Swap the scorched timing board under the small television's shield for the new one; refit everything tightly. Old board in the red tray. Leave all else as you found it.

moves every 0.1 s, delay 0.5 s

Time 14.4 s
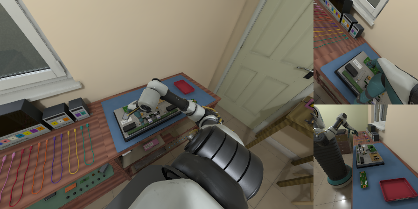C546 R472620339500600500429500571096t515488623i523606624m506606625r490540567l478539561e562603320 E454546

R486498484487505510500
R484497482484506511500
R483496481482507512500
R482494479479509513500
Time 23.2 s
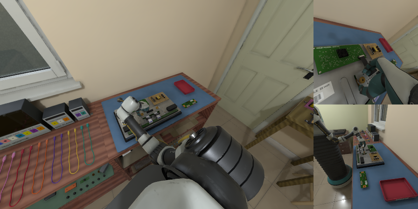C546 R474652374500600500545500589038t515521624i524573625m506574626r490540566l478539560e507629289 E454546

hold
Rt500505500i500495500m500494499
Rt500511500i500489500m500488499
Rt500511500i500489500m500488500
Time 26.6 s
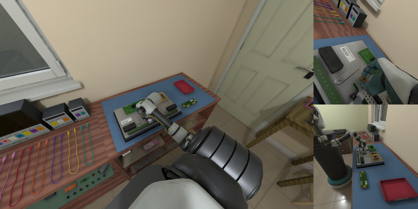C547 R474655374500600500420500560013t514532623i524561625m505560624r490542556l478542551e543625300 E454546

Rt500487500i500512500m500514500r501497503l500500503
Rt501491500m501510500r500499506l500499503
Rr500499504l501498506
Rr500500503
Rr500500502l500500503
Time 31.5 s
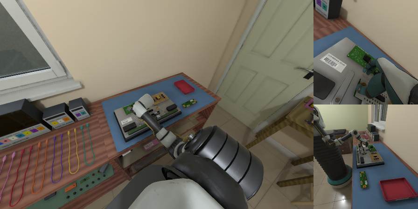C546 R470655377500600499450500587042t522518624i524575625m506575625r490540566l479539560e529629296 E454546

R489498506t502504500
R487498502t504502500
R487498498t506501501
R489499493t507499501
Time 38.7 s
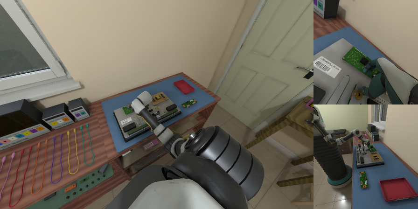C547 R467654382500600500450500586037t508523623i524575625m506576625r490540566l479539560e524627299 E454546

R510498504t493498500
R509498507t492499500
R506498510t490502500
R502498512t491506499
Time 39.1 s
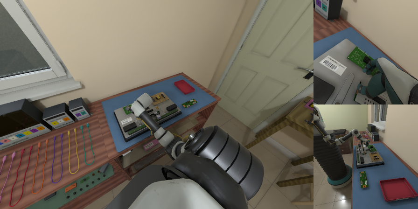C546 R468654378500600500450500587040t521521624i524575625m506576625r490540566l479539560e527629296 E454546

R496498512t493509499
R490498510t498510499
R487498505t501507500
R486498501t503505500
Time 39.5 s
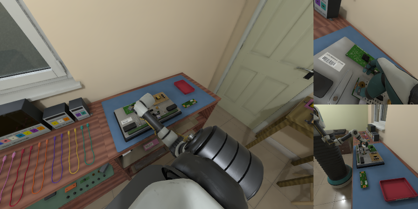C546 R472654379500600499450501587048t520512625i524575625m506576625r490540566l479539560e531629297 E454546

R487498495t504502501
R490498490t505500501
R496498487t504498501
R502498486t504497500
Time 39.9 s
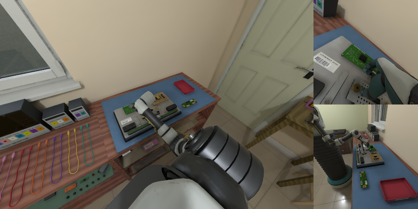C547 R471654382500600499450500587042t509518624i524575625m506576625r490540566l479539560e529627300 E454546

R507499488t502495500
R509499490t501492501
R511499494t499489501
R513499498t496488501
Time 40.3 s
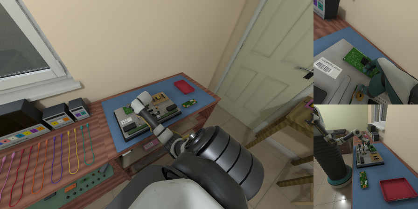C547 R467654382500600499450500587037t512523624i524575625m506576625r490540566l479539560e524628299 E454546

R513499503t494488501
R511499507t492493500
R507499510t491498499
R502499511t492503499
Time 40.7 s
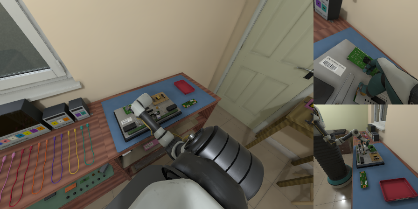C547 R468654378500600500450500587034t519526624i524575625m506576625r490540566l479539560e526629296 E454546

R496498511t495506499
R491498508t498507500
R488498504t501508500
R486498501t504507500
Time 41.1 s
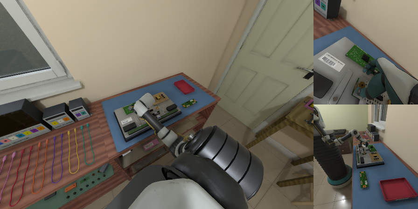C546 R472654379500600499450500587049t519511625i524575625m506576625r490540566l479539560e531628297 E454546

R487498496t506505501
R489498491t509505501
R494498486t512503501
R499499484t512498501
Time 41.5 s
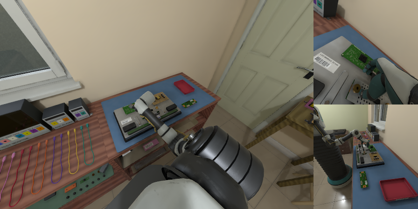C547 R471654382500600499450500587048t509513624i524575625m506576625r490540566l479539560e529627300 E454546

R506499486t507496501
R509499489t504494501
R511498495t500495500
R511499499t497496500
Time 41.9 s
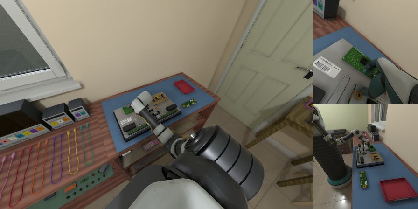C547 R467654382500600500450500586037t507523623i524575625m506576625r490540566l479539560e524627299 E454546

R508498500t495497500
Rt493498500
R502499500t491500500
Rt491501499
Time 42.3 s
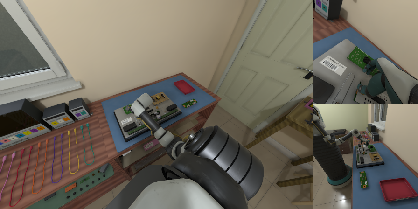C546 R468654378500600500450500587039t521522625i524575625m506576625r490540566l479539560e527629296 E454546

Rt493503499
Rt495505499
Rt498506500
Rt500506500
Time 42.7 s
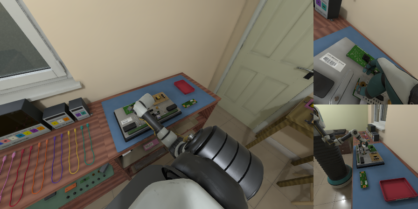C546 R471654377500600499450500587044t521516625i524575625m506576625r490540566l479539560e530629296 E454546

Rt502507500
Rt503508500
R499498499t504508500
R501498496t505508500
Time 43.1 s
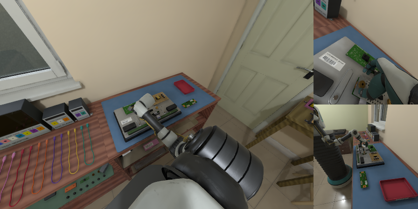C546 R471654378500600499450500587046t511514624i524575625m506576625r490540566l479539560e530629296 E454546

R503499492t505509499
R504500490t505508499
R504500490
R503499492t502502500
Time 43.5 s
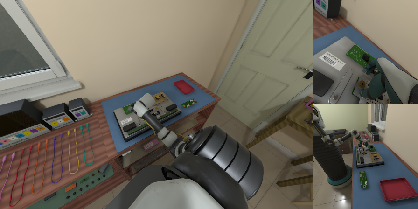C546 R471654378500600499450501587045t510515624i524575625m506576625r490540566l479539560e530629296 E454546

Rt499496500
Rt498495500
hold
hold
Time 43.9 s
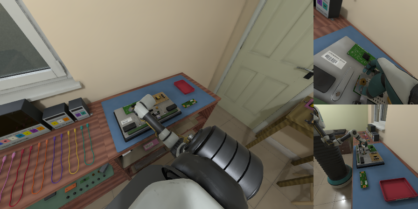C546 R473654375500600500450500587038t515522624i524575625m506576625r490540566l479539560e532630294 E454546

hold
hold
R501499499
hold
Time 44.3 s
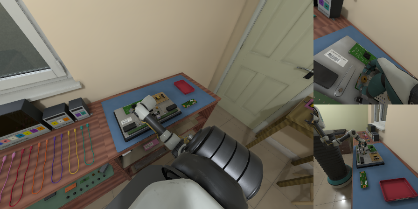C546 R473654373500600500450500587039t516521624i524575625m506576625r490540566l479539560e533630293 E454546

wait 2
Rt500504500i500496500m500496500
Rt500511500i500489500m500489500
Ri500489500m500489500
Rt500510500i500489500m500489500
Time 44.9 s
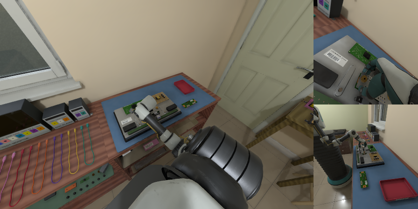C546 R474654374500600500450500587041t515519624i524575625m506576625r490540566l479539560e534630293 E454546

Rt500501500i500499500m500499500
Rt500504499i499497499m500498499r500500498l500500498
Rt501509497i499496498m500496498r500500497
Rt501511497i499494498m500494498l501500497
Rr500500497l501501497
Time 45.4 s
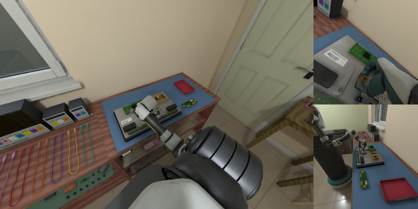C546 R474654373500600500450500587024t515527624i524566625m506567625r490540566l479539560e534630293 E454546

Ri499495499r500500497
Rl501500498
R500493499r500500497l500500498
R500488499i499495499l500500498
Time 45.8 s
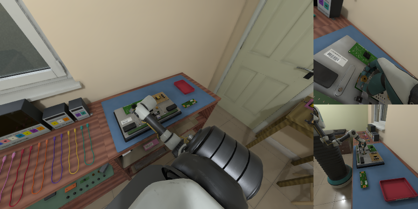C546 R474654373500600500450500587016t515531623i523563625m506563624r490540564l479539558e534630293 E454546

R499488500
Rt500510498m499495499r500501498l500501498
hold
hold
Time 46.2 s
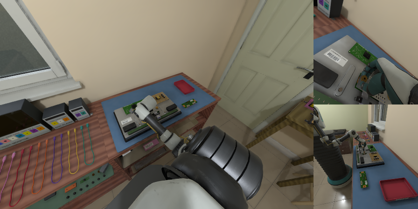C546 R474654373500600500450500587015t515532623i523562625m507562624r490540561l479540555e534630293 E454546

R500498499i500493498m500494498r500501499l500501499
R496495500
R489490503
R476488508t500511497r499501499l500501499
